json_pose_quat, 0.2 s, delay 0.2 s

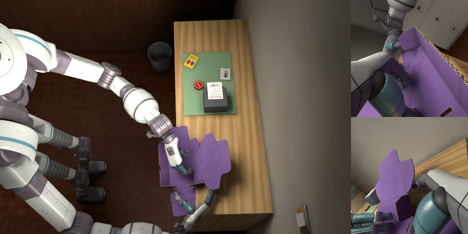R 732 -260 833, -19 95 -26, 98 20 1, 119, tips 21 -26 145, 30 143 146, 6 143 147. L 700 -127 824, 54 -3 -84, -6 99 -8, 55, tips 20 -20 152, 30 -95 155, 6 -96 155. Base. Camera 687 -597 2393, -2 42 -91, 100 -2 -3
{"right": {"position": [0.732, -0.260, 0.833], "rotation": [0.466, -0.499, -0.618, -0.388], "gripper": 0.119, "thumb": [0.021, -0.026, 0.145], "index": [0.030, 0.143, 0.146], "middle": [0.006, 0.143, 0.147]}, "left": {"position": [0.700, -0.127, 0.824], "rotation": [0.283, -0.042, 0.958, -0.028], "gripper": 0.055, "thumb": [0.020, -0.020, 0.152], "index": [0.030, -0.095, 0.155], "middle": [0.006, -0.096, 0.155]}, "base": [0.000, 0.000, 0.000]}

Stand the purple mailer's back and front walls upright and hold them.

{"right": {"position": [0.687, -0.244, 0.828], "rotation": [0.465, -0.463, -0.649, -0.385], "thumb": [0.022, -0.027, 0.144], "middle": [0.006, 0.142, 0.148]}, "left": {"position": [0.701, -0.126, 0.804], "rotation": [0.275, -0.044, 0.960, -0.025], "gripper": 0.063, "thumb": [0.031, -0.016, 0.155], "index": [0.032, -0.102, 0.155], "middle": [0.005, -0.096, 0.155]}}
